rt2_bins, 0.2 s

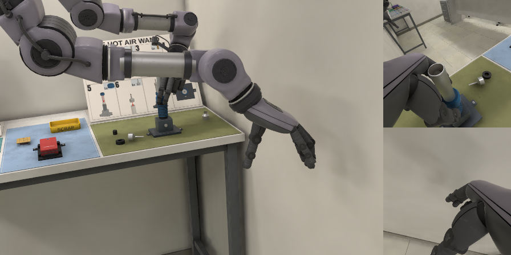R 601 -164 113, 0 0 -100, 100 0 0, 96, tips 15 -12 123, 26 105 124, 5 106 125, -16 106 122, -40 102 103. L 367 423 118, -34 2 -94, -1 100 3, 45, tips 15 -17 124, 23 -77 126, 5 -77 125, -12 -42 59, -27 -39 55. Base. Camera 413 -1050 477, 3 95 -30, 100 -5 -7

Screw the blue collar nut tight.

0 128 128 128 128 128 128 0 128 128 128 128 128 128 128 128 128 128 128 128 128 128 128 128 128 128 128 128 182 137 128 127 128 127 129 127 128 129 128 128 129 131 128 128 129 128 128 128
